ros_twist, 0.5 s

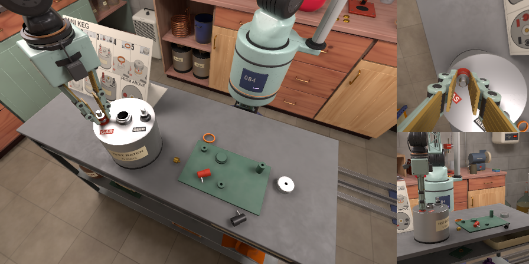R 723 -378 208, 0 0 -100, -94 35 0, 24. Camera 960 50 671, -53 -22 -82, -40 92 1

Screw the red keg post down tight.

twist: {linear: {x: 0.000, y: 0.000, z: -0.001}, angular: {x: 0.00, y: 0.00, z: -1.51}}
gripper: {position: 0.015}
